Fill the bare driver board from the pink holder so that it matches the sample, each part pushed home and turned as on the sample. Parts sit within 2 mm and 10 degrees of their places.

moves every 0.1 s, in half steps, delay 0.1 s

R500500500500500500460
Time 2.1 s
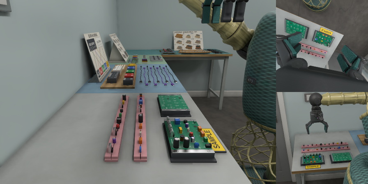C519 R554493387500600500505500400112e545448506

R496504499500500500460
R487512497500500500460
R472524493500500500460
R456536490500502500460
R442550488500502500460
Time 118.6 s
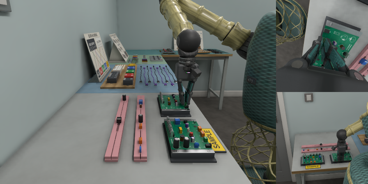C519 R547566435500600500400500502008e545459544

R501504498
hold
hold
hold
hold
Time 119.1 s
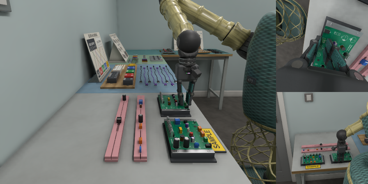C519 R547567435500600500400500502017e544459544

hold
hold
hold
R500498500
hold
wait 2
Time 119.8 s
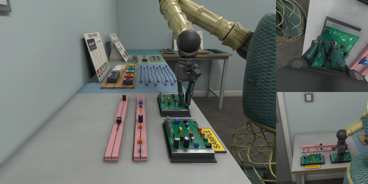C519 R547566435500600500400500502012e545459544

R500492500
R498484499
R495476493
R490472484
R474474465
R460482448500500500503
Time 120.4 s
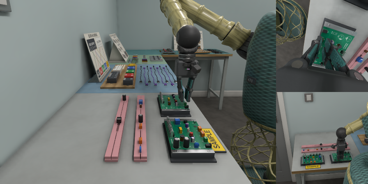C519 R545561432500600500400500502012e545457542

R445492428
R435498415
R426500404
R420502397
R418502395
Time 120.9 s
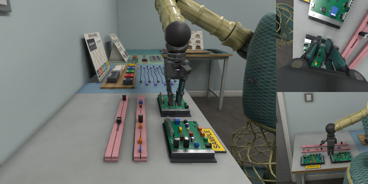C519 R528559410501600500400501502015e537462520

R419502394
R421500398
R426500404
R436504418
R447508430
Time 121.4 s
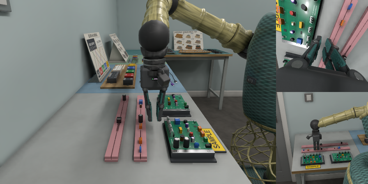C519 R507559383502600500400502502015e532471493

R461512450
R474514468
R486516486
R495516496
R500512500
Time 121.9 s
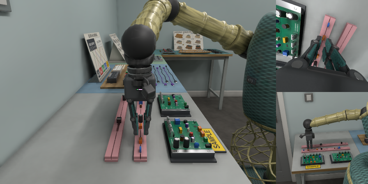C519 R499563373501600500400501502015e531477485

R502508501
hold
hold
R501500498
hold
hold
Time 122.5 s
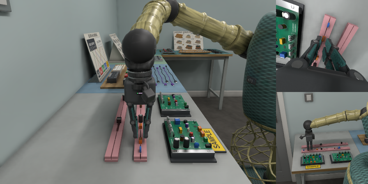C519 R500564373500600500400500502015e531477485

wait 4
R500504500
R497510500
R498512499
R500512500
R502510501
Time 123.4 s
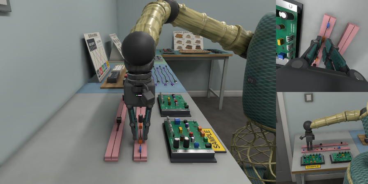C519 R499566373500600500400500502015e531478484

R500508500
hold
hold
R500500500500500500485
hold
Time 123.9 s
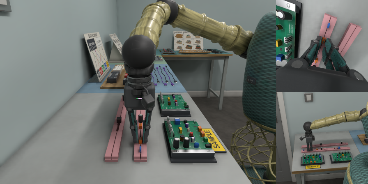C519 R499568373500600500400500502015e531479484

hold
hold
hold
hold
R502488501
R505476504
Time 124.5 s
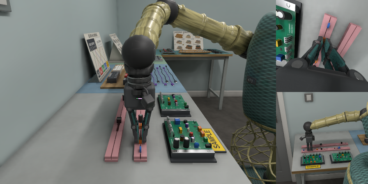C519 R499567373500600500400500502008e531479485

R513462516
R523456532
R538460555
R550472571
R559484586
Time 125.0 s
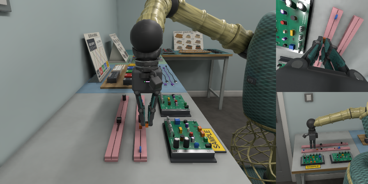C519 R507558384499600499400499502008e533469498

R567494598
R575500607
R578500612
R578500612
R578500609
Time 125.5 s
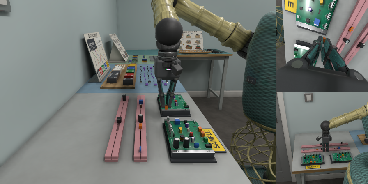C519 R527557413499600499400499502008e539461526

R575500604
R569500599
R559504586
R550508571
R536514548
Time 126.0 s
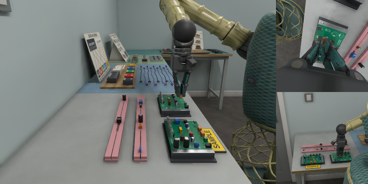C519 R544558438500600499400500502008e548457550

R523518529
R510522516
R503522505
R500516500
R500510497
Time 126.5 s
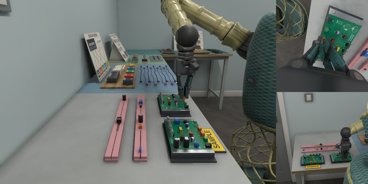C519 R547563442500600500400500502008e548459553

R501504498
hold
R500500500
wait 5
R500502500
R500504500
R500506500
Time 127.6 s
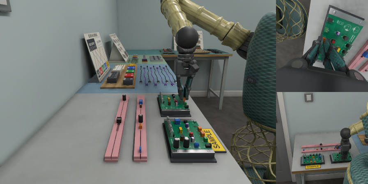C519 R547564442500600500400500502008e548460552

R500508500
R501508498
R501506498
R500506500
R500508500
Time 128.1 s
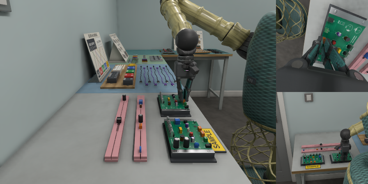C519 R547566442500600500400500502008e547460552

hold
hold
R500500500
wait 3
R500500500500500500510
R500502500500500500504
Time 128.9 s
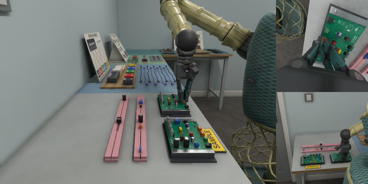C519 R547566442500600500400500502008e547461552

hold
hold
hold
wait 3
R501492498
R501484498
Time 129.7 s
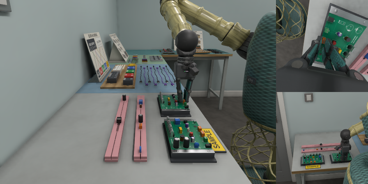C519 R547566442500600500400500502012e547460552

R498476499
R497472497
R490474484
R483482467500500500503
R470492449500500500503
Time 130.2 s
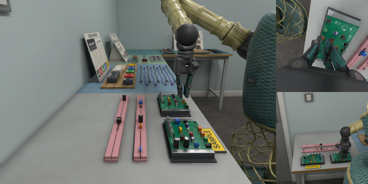C519 R545560440500600500400500502012e548458550

R459498434500500500503
R450500419500500500495
R443500406
R437500395
R433502390
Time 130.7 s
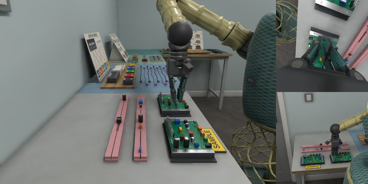C519 R533559418501600500400501502010e539460528

R431502386
R430500384
R431500386
R433500390
R437500398
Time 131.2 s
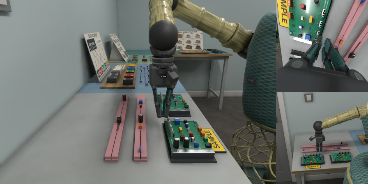C519 R514559387501600500400501502010e533469497

R442500407
R452504421
R460506433
R472510453
R482510472
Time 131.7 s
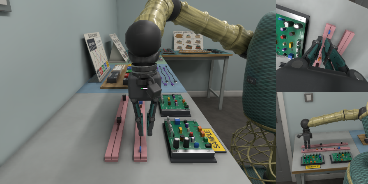C519 R501560365501600500400501502010e533478477

R490512487
R497512497
R499510502
R499506502
hold
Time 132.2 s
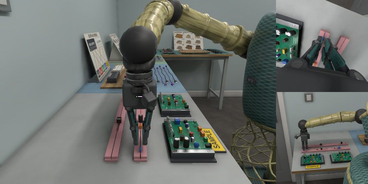C519 R499563362501600500400501502010e532480475

hold
hold
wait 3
R502506501
R502512501
R500516500
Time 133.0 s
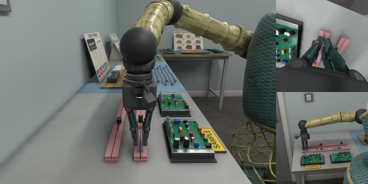C519 R499564363500600500400500502010e532481475

R501516498
R501514498
R500508500
R500504500
R500502500500500500490
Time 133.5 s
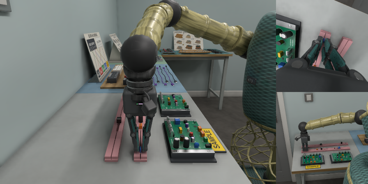C519 R499568362500600500400500502010e532482475

hold
hold
hold
hold
hold
R502488501500498500500
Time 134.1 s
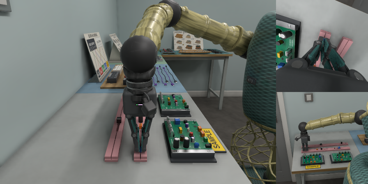C519 R499568362500600500400500502004e532482474

R503476505500496500500
R513462519500486500500
R522456536500472500500
R534460559500456500500
R544472578501444498500
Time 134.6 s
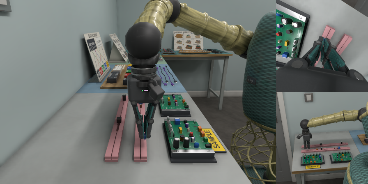C519 R504559370500600499402500481004e532476485

R554484595501432498500
R562494604501424498500
R566500612501418498500
R567500613503416497500
R567500610503418497500
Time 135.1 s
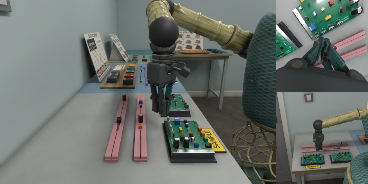C519 R520557399499600499438499421004e531475516

R562502604501422498500
R554504592501432498500
R547508578503442497500
R534514557503458497500
R520520535501472498500
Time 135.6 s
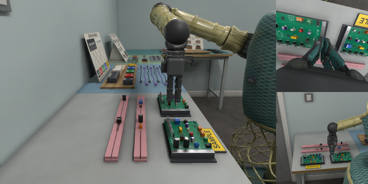C519 R533558422500600499492499400004e534479540

R510522516
R505520504
R500516500
R500510500
R500506500500498500500
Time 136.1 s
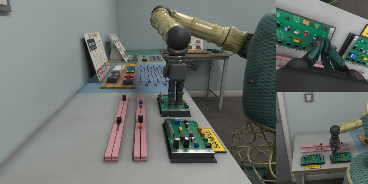C519 R534563424500600500498500400004e533482542

hold
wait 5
R500502500
R500504500
R500506500
R500506500
